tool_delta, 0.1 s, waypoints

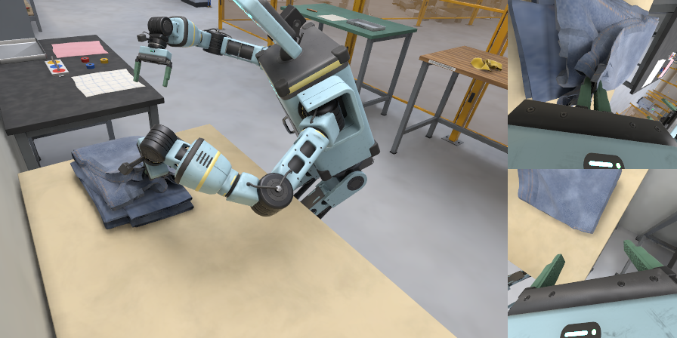R -362 505 1233, -14 83 -55, -97 -1 24, 110. L -278 605 812, -35 77 53, -43 -64 64, 7. Base. Camera 750, 4 59 81, 100 -6 0

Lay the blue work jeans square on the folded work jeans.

R500499500500500500500 L508497497497499501499 B500500500
